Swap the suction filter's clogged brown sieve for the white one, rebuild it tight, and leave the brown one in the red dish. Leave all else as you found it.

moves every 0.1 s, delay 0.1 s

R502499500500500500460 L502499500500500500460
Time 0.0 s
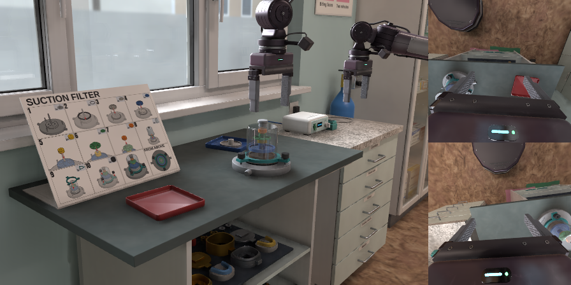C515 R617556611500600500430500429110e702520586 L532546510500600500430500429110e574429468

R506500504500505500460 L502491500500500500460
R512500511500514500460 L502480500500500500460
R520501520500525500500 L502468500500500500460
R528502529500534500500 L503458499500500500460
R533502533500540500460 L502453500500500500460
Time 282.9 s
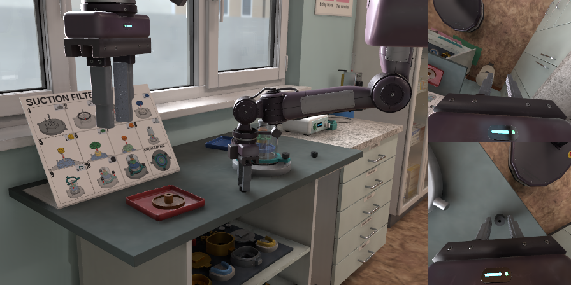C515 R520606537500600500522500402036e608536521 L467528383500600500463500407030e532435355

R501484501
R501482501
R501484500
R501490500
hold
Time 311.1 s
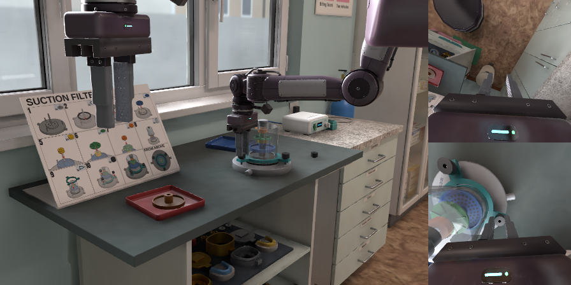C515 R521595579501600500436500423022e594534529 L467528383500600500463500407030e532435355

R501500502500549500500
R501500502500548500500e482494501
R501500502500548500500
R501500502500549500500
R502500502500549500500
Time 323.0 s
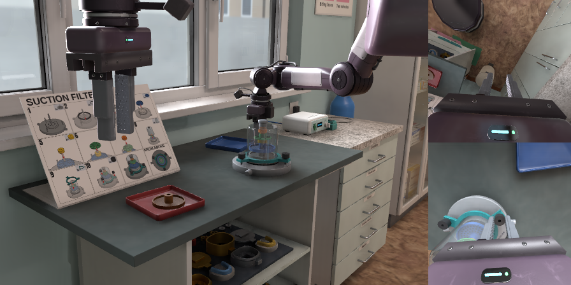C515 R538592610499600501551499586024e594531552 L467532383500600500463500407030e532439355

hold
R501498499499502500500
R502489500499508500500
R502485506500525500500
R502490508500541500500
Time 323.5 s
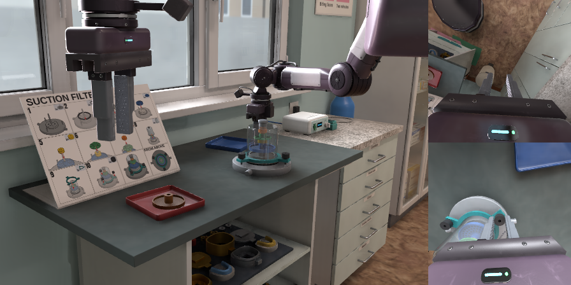C515 R538590611499600500556500583024e592532550 L467532384500600500463500407030e532439356

R502495509500550500500
R504498509500552500500
R511501510500549500500
R521503510500547499500
R534504509500549499500
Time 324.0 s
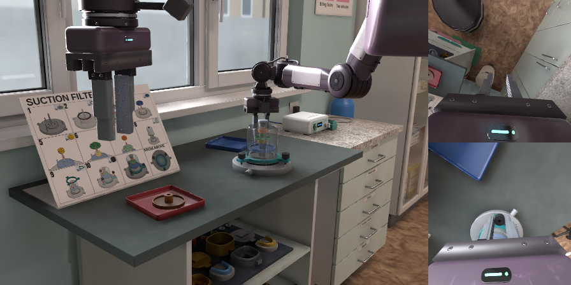C515 R540588616499600500600501507024e592533547 L467532383500600500463500407030e532439355

R545505507500552500500
R549506506501553500500
R550506506500554499500
R550506506500554499500
R549507507500553499500
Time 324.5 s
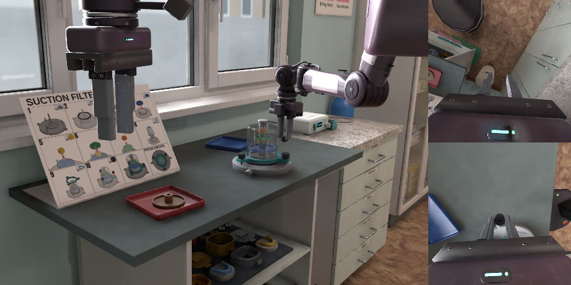C515 R563591619500600500559500419024e601538538 L467532383500600500463500407030e532439355

R547509506500551500500
R543512506500547500500
R532519504500535499500
R520525502500521499500
R510524501500509500500
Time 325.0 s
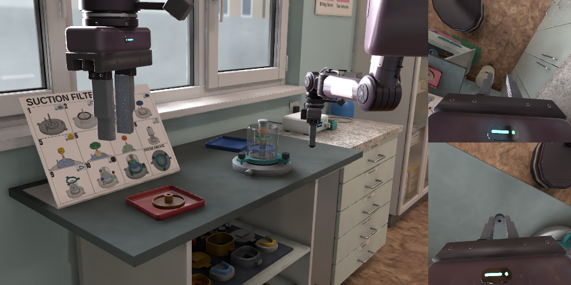C515 R587598622500600500472500404024e607539534 L467532383500600500463500407030e532439355

R503518501
R500510500
hold
hold
R501500500500500500515
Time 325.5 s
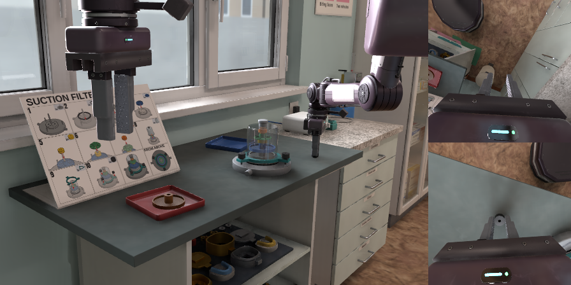C515 R589606622500600500465500406024e608539535 L467532383500600500463500407030e532439356

R501500500500500500512
hold
hold
hold
hold
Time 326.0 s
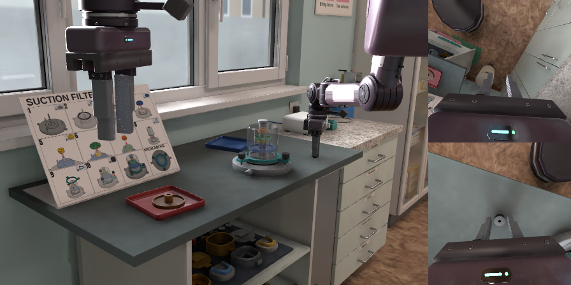C515 R589606622500600500465500406036e608539535 L467532383500600500463500407030e532439356

R501495500500501500500
R501486500500504500500
R501482500500508500500
R500483500500511500500
R500489500500510500500
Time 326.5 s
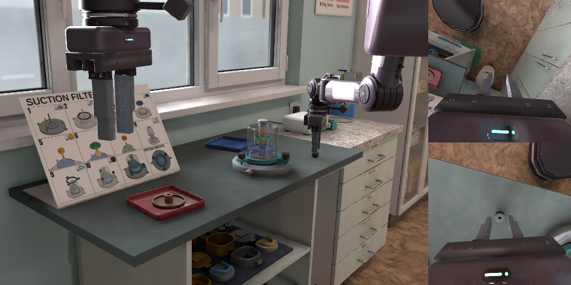C515 R589600622500600500457501410036e608539534 L467532383500600500463500407030e532439355

R501496500
hold
hold
hold
hold
R502509500
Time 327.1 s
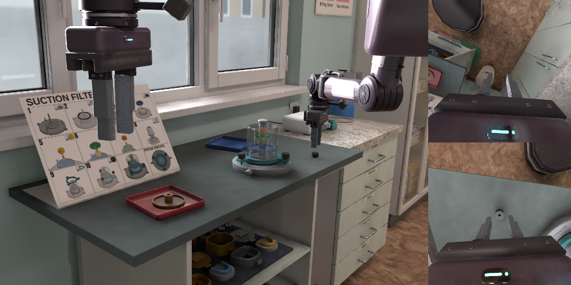C515 R589598622500600500451500413036e608539534 L467532383500600500463500407030e532439355

R502518500500501500500
R502517500
R501512500
R501507500
hold
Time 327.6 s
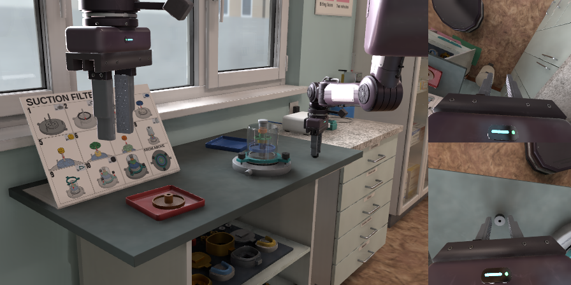C515 R589606622500600500450500413036e608539534 L467532383500600500463500407030e532439355

hold
hold
R501500500500500500476
hold
hold
R501499500
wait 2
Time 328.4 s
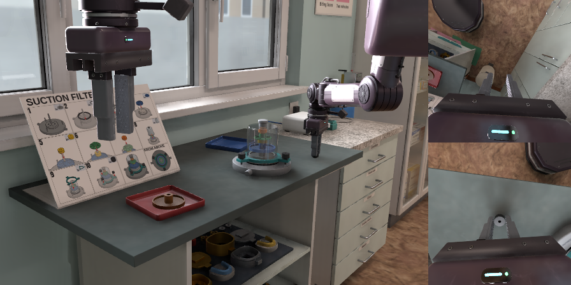C515 R589606622501600500450501413024e608539534 L467532383500600500463500407030e532439355

hold
hold
R499490500499496501500
R495480499499490501500
R485479498500475500500
R475483496500459500500
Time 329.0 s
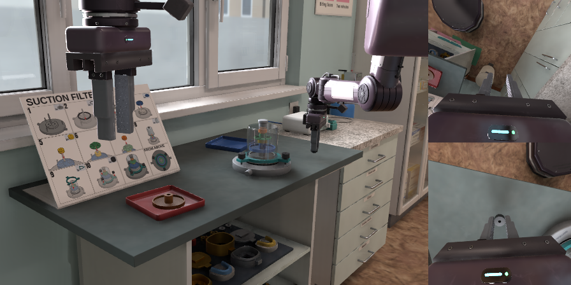C515 R587600622500600500461500408023e607539534 L467532383500600500463500407030e532439355

R471487496500450500500
R469489496500447501500
R468490496500446501500
R468490495500446501500
R468490495500446501500e488496508
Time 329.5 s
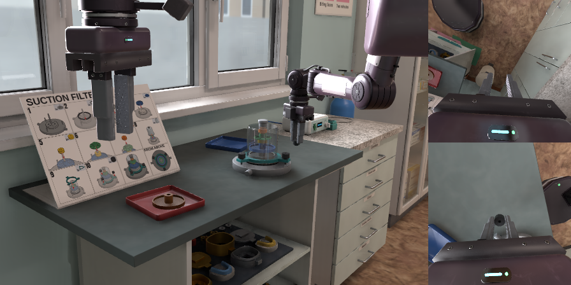C515 R568593620500600500565500424023e603538538 L467532383500600500463500407030e532439355

R468490495500446500500e487495510
R468490495500446500500e485494513
R468490496499446501500e483493514
R468490496499446501500
R469490495500446501500
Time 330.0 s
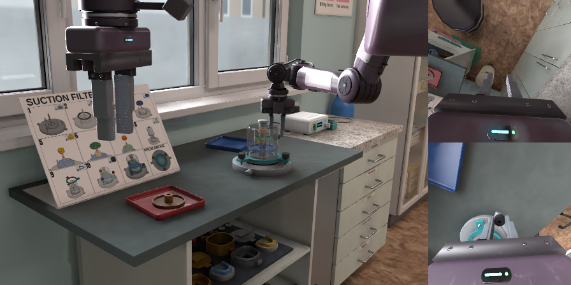C515 R549588617500600500598500519023e595534544 L467532383500600500463500407030e532439355

R473490492500446501500
R478492488500449500500
R487495487500459500500
R495498487499472501500
R499499492499485501500
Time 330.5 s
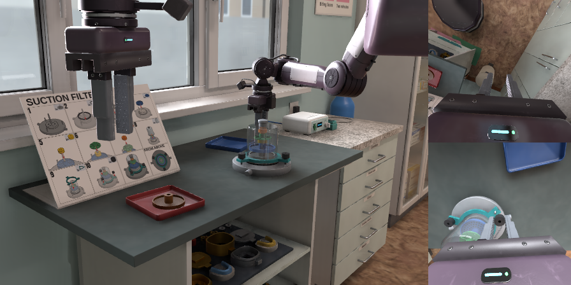C515 R539585611500600500550500586023e587532547 L467532383500600500463500407030e532439355

hold
hold
hold
R501499500
hold
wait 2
